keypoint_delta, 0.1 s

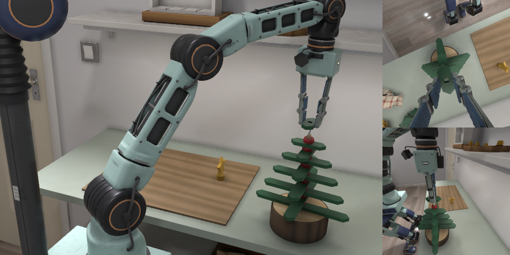R 318 405 1072, -1 100 1, -86 -1 51, 29. Base. Camera 746, 1 38 93, 100 -2 0

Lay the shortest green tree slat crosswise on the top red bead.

R502505500493499503508500494
